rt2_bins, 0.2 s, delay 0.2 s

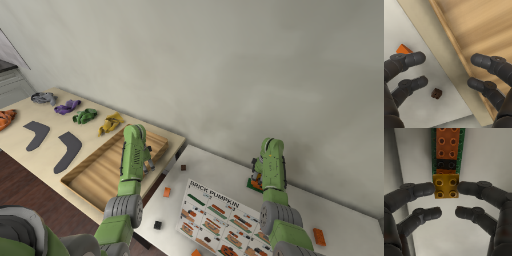R 590 -290 845, 0 1 -100, -97 25 0, 25, tips 18 -22 131, 18 19 131, -18 17 130, -18 -17 130. L 543 318 899, 0 0 -100, 77 64 0, 55, tips 18 35 135, 18 -36 135, -18 -35 135, -18 35 135. Base. Camera 117 11 1625, 72 9 -69, 13 -99 0

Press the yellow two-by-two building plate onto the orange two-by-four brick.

0 126 120 122 128 128 125 211 128 128 128 128 128 128 128 128 128 128 128 128 128 128 128 128 128 128 144 128 128 128 128 128 128 128 128 128 128 128 128 128 128 128
